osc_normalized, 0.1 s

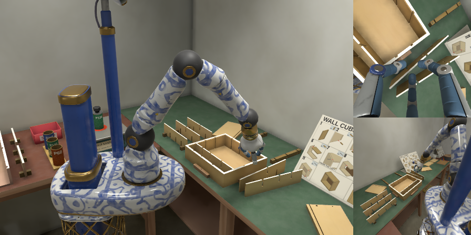R 523 123 139, 24 40 -88, 84 -54 -1, 29, tips 0 -23 146, 20 11 147, -19 12 147. Base. Camera 216 -1082 838, -2 92 -40, 100 1 -1

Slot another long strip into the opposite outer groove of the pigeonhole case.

[0.057, -0.031, -0.003, 0.030, -0.031, -0.106, 0.58, 0.000, 0.000, 0.000, 0.000, 0.000, 0.000, 0.000, 0.000, 0.000, 0.000, 0.000, 0.000]
